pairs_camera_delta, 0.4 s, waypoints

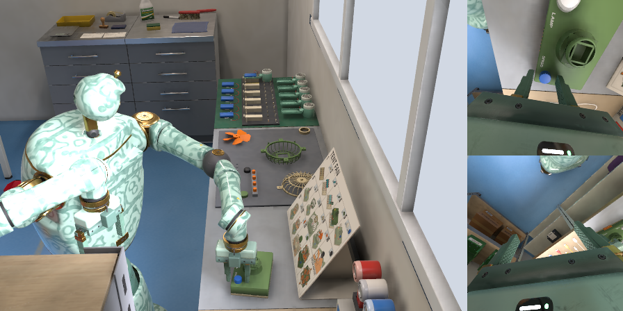R -325 224 1297, 3 86 50, 52 -45 73, 110. L 12 353 1494, 5 86 51, 99 3 -15, 44. Base. Camera 1113, -3 -86 -50

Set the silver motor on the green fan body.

R: position x=+0 y=+0 z=+0 | L: position x=+0 y=-5 z=-4 rotation rx=+0.2 ry=+0.0 rz=+0.0 | base forward=+0 left=+0 turn_left=+0.0
